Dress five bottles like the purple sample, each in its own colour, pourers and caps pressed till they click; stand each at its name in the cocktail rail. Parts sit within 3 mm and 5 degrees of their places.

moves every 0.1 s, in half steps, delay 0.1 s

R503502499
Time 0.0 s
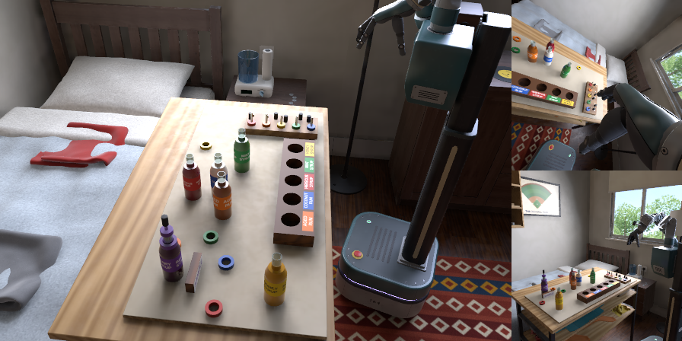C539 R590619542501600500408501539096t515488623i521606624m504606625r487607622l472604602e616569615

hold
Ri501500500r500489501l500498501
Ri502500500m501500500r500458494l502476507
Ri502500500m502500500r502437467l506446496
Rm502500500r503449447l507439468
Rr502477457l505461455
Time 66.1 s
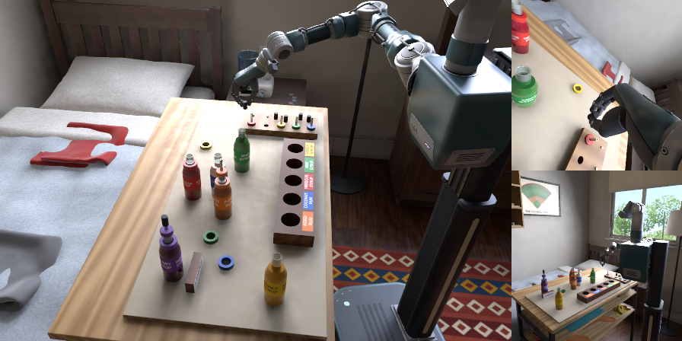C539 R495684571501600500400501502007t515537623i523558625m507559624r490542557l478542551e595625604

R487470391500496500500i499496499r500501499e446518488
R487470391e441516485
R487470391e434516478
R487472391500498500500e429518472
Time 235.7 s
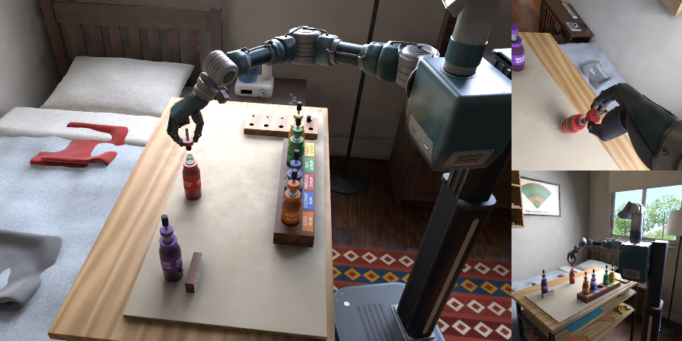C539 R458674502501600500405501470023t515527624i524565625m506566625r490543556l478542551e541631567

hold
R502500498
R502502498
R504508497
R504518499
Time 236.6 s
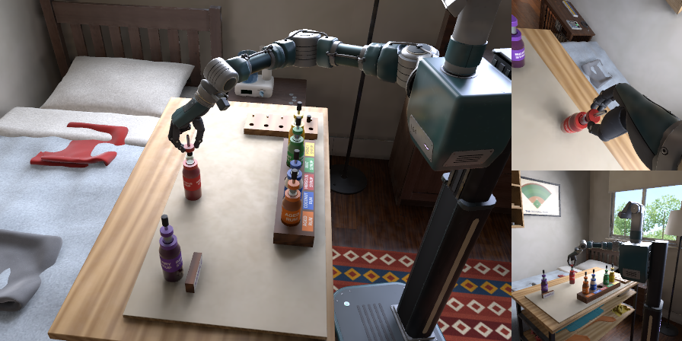C539 R459680502501600500405501470023t515527624i524565625m506566625r490543556l478542551e541634567

R502520500t500508498m500496498r499500499
R502514500
hold
hold
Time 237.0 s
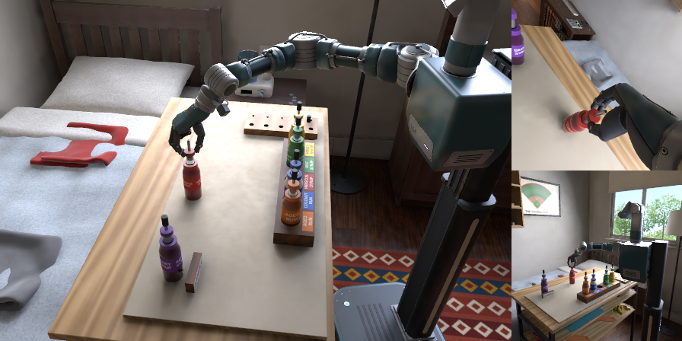C539 R459683502501600500405501470023t515527624i524565625m506565625r490543556l478542551e541635567

hold
R504494497t500505499i500497499m500498499
R504488497t501500500i500501500m500500501
R504484497t500499500m500501500
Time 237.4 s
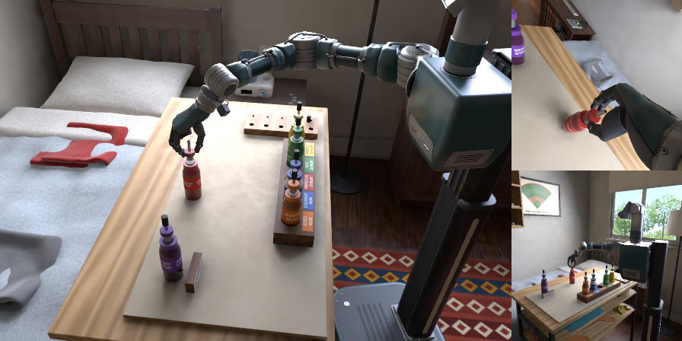C539 R459682502501600500405501470024t514526624i524566625m506566625r489543556l478542551e541635567

R504486499t500498500i500502500m500502500
R504490499t500498500i500502500m500502499
Rt500500501i500496500m500501501r501498510l501497509
R502498498i500495500m500501501
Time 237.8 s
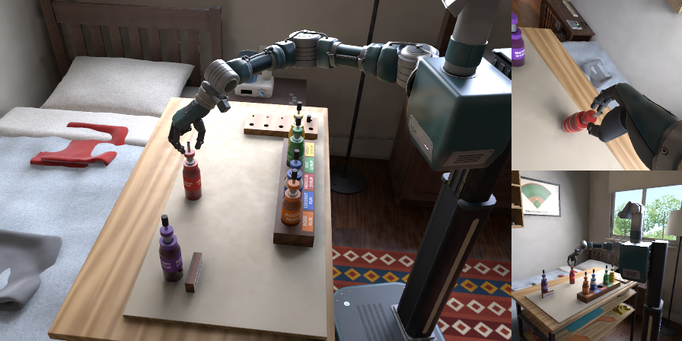C539 R459680502501600500405501470028t515524624i524567626m506568625r490542558l478541552e541634568

R502498498i500494500m500501501
Ri500494500
R504502497t501504499i500499499m500499499
Rt501509498i499498499m500495499r500500499l500500499
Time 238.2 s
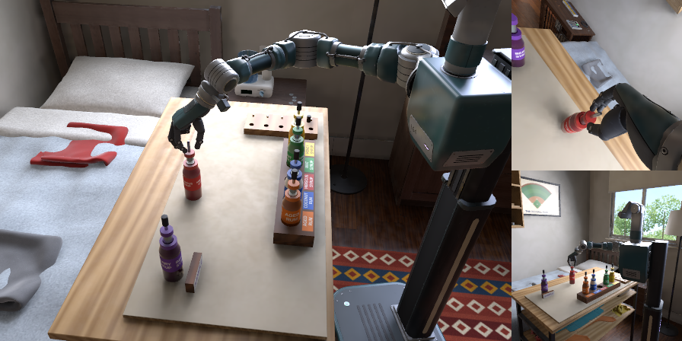C539 R459679502501600500405501470023t515526625i524560625m506568625r490541566l479539560e541634568

R502506498t500504500i500498500m500497500r500499500l501500500
R502512498t500504500m500493500
R504520497t500502500m500496500e502498502
R504528499t500504500i500499500m500495500
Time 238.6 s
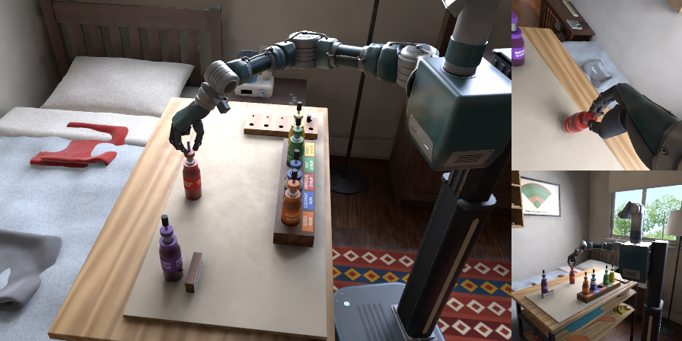C539 R459681502501600500405501470013t515532624i524557625m506562625r491540566l479539560e541634567

R506538501t500504500m500496500
R508546501t500501500m501500500
R508552501t500506498i500498499m500498499l500500499
R506554501t501510497i499496499m500495499r500500497l500500497
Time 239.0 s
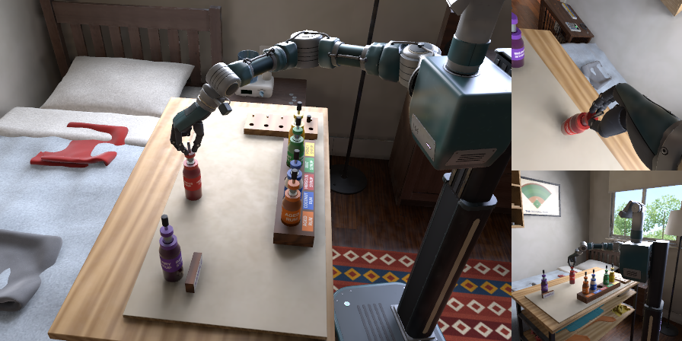C539 R459681502498600499405498470010t515533624i524556624m506560624r491540566l479539559e541635567

Rt501513496i499495499m500495499
Ri499494499m500496499r500500497
Rr500500497l501500497
R509550503
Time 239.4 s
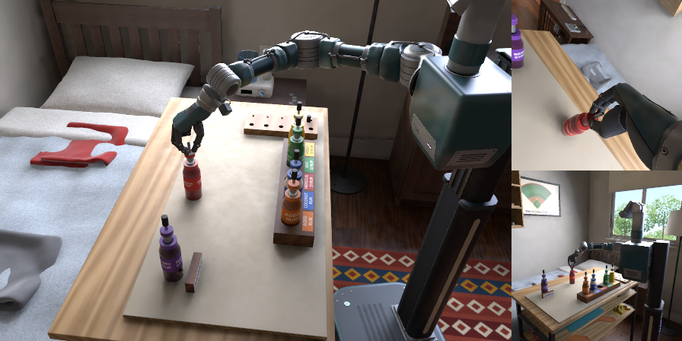C539 R458681502498600498405497470007t514533624i523555625m506555623r491540562l479539556e541635567

R507538503r499500497
R507526503r499500497l500500498
R504512501
R504502501503500495500
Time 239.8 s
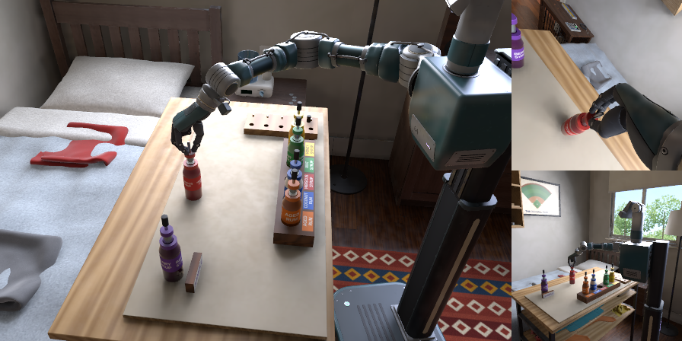C539 R458681502500600499405499470007t515534624i524556625m506555623r490539559l479539553e541634568

R504496501t501509498i499497499m500502501r500501501l500500501
R506490499t500501499i500504500m500504501r500500502l500500503
R506480497t500494501i501509501m500506502r500500505l500499504
R504468497t500491501i501510501m500506501l500500505
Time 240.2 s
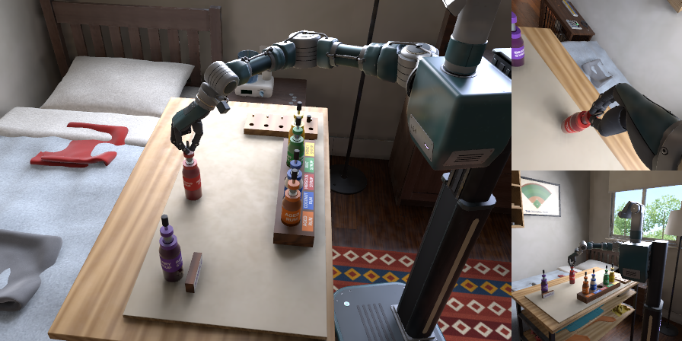C539 R459680502501600500405501470007t515536623i523557625m506559624r490539561l479539556e541634568

R504452497t500493502i500506501m500504501
R506444499t500497501r500500502
R513452508r500500502
R523468519500502500500t500499500i500502500m500502500e514478522
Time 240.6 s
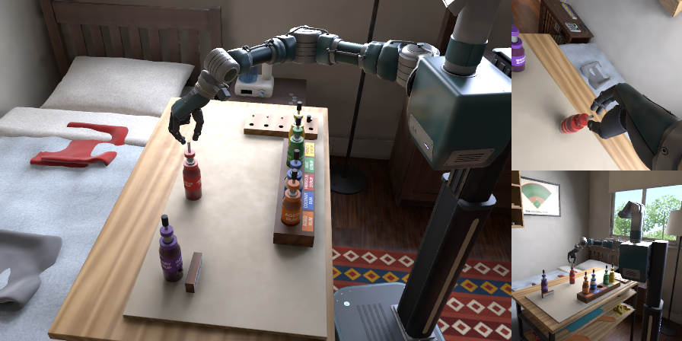C539 R460669503501600500405501470018t515530625i523563626m506563625r490539565l478539559e541630568

R529488528500508500500t500498500m500503500r500501501
R533500533500516500500i500502500r500501501
R543514540500524500500
R554520550500530500500
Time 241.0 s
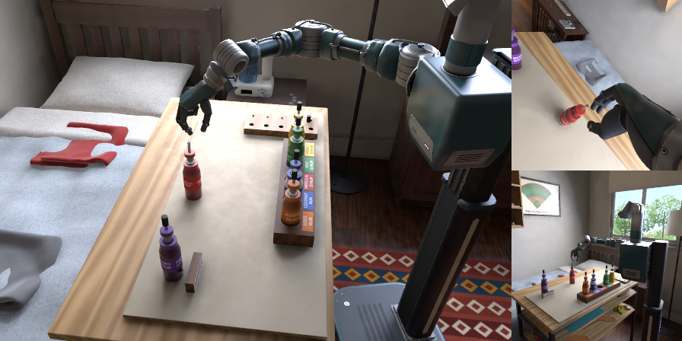C539 R466668510500600500402500480023t515528625i523565626m506566625r490540566l478539559e547628575

R567526565502534500500
R576528573502536500500
R580530577500536500500
R581530579500536498500
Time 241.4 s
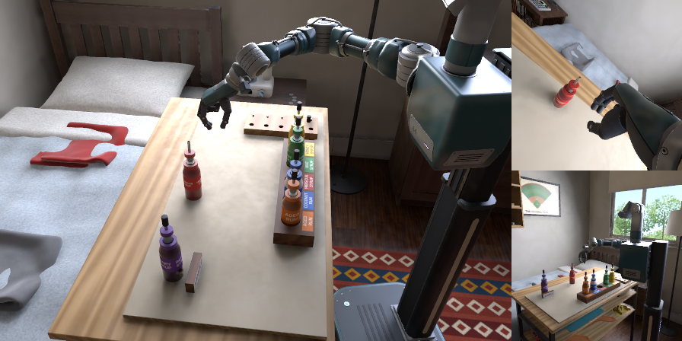C539 R480674524500600500400500505023t515528625i523565626m506566625r490540566l478539559e559630587

R579530579500538498500
R579530579500538498500
R579530579502536500500
R581530579502536500500
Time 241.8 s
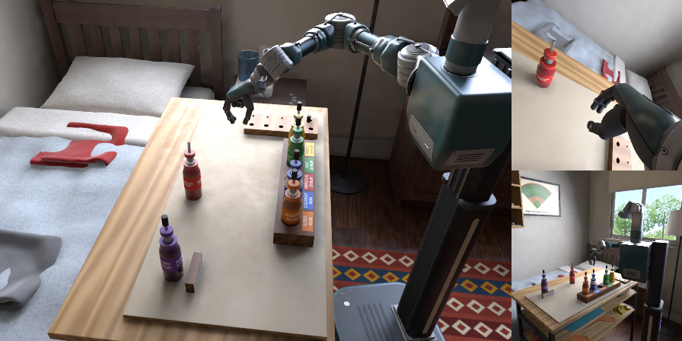C539 R497679541500600500405500531023t515528625i523565626m506566625r490540566l478539559e575629597

R581530579500536500500
R581530579500538498500
R579530579500538498500
R578530577502536498500
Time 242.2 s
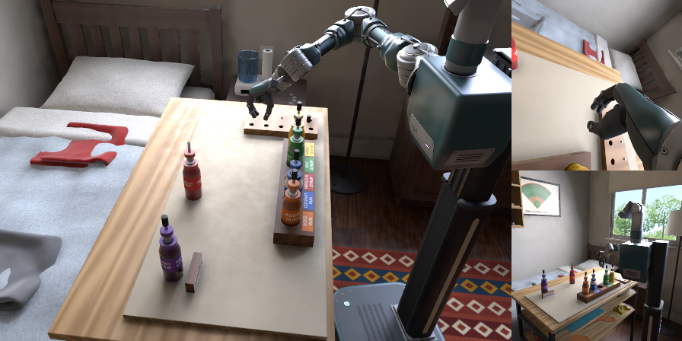C539 R513685558501600500417501555023t515528625i523565626m506566625r490540566l478539559e591626603

R579530579502536500500
R581530579500536500500
R581530579500538500500e582474506
R581530579500538498500e579476500
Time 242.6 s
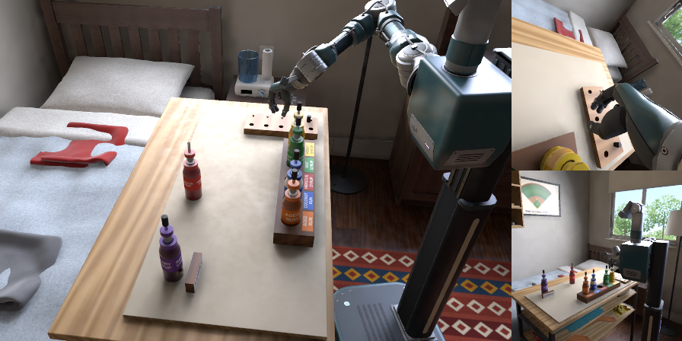C539 R529691575501600500434501575023t515528625i523565626m506566625r490540566l478539559e608620606

R578528577500536500500e578476496
R578530577502536500500
R569526568502534500500
R560524560500532498500
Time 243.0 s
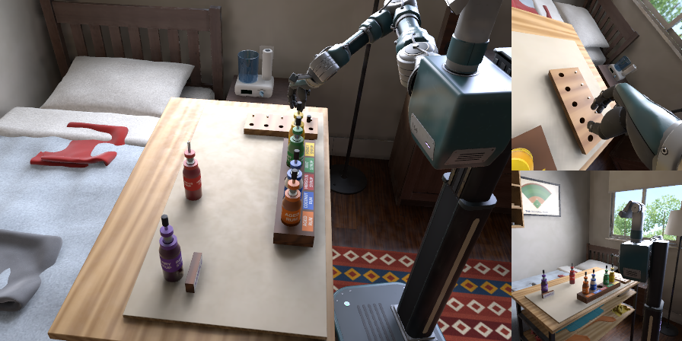C539 R545697590501600500455500590023t515528625i523565626m506566625r490540566l478539559e622615605

R545518546500528500500
R536518537500522500500
R529522528502512500500
R526526522502506498500
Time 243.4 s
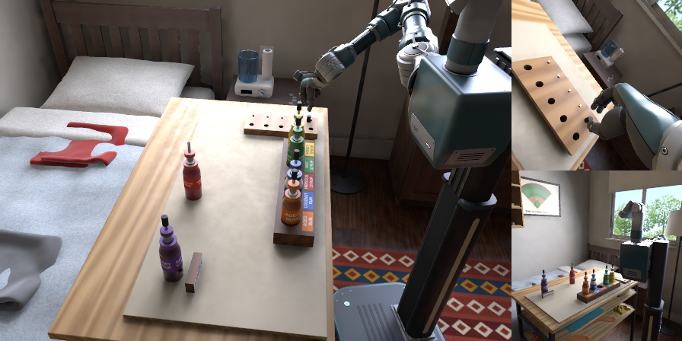C539 R553700599501600500470501595023t515528625i523565626m506566625r490540566l478539559e627613604

R516522514
R507516505500500500500
R500508498
hold
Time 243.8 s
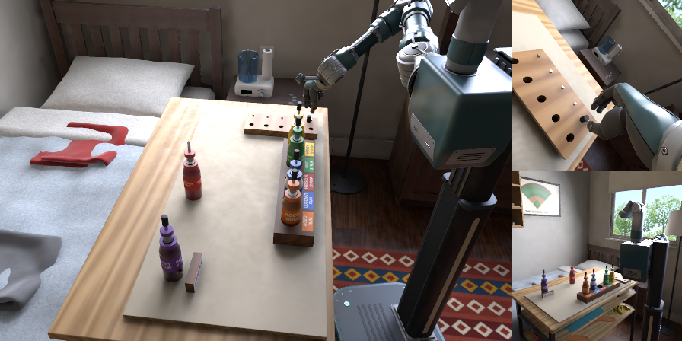C539 R555704601501600500471501596023t515528625i523565626m506566625r490540566l478539559e627612604

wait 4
R500502498
hold
R500502498
hold
hold
R500508498
R500518498
